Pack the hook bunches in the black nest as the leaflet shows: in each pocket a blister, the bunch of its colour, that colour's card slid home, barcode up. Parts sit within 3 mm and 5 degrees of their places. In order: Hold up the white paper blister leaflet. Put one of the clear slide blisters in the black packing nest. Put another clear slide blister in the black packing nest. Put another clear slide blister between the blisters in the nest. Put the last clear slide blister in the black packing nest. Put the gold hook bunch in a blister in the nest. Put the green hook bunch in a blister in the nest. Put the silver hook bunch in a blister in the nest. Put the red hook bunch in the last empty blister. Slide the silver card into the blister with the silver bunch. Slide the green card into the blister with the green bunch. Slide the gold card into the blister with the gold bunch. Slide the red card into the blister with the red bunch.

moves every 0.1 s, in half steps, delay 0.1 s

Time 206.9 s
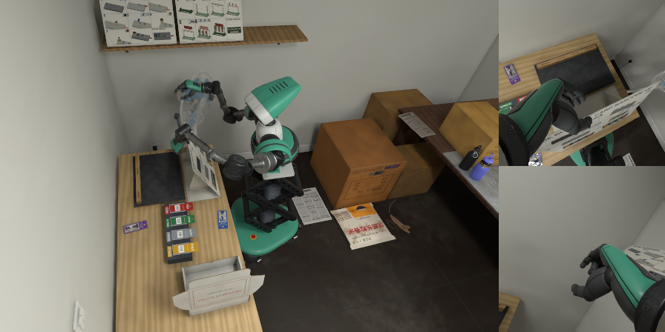C546 R419785665422562491438421494025t515519624i515574626m507544574r490540566l479539560e495848706 L434816592537574556585449511034t515478624i521428625m504429625r487428622l473427609e505777514

L488462453
L493476471
L496488485
hold
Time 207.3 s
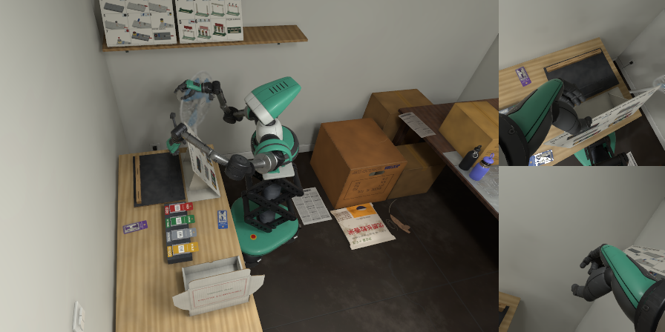C546 R419785665422562492438421494025t515519624i515574626m507544574r490540566l479539560e495848706 L432807581538574556585449510034t515478624i521428625m504429625r487428622l473427609e507776513

hold
hold
hold
hold
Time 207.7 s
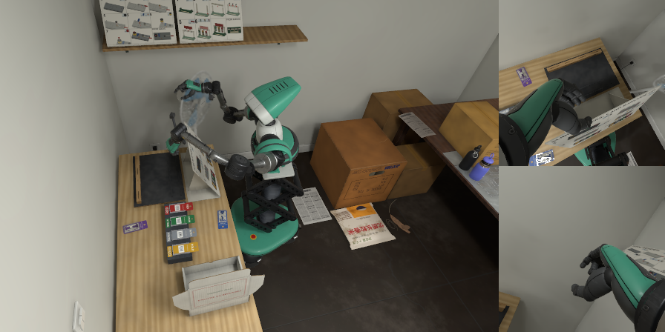C546 R419785665422562492438421494025t515519624i515574626m507544574r490540566l479539560e495848706 L431807581538574556585449510034t515478624i521428625m504429625r487428622l473427609e507776513

hold
hold
hold
hold
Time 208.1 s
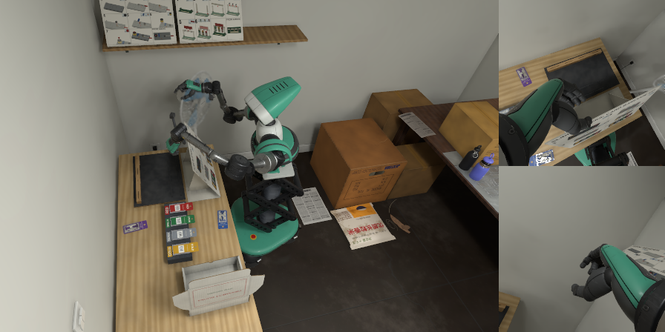C546 R419785665422562492438421494025t515519624i515574626m507544574r490540566l479539560e495848706 L431807581538574556585449510034t515478624i521428625m504429625r487428622l473427609e507776513

done
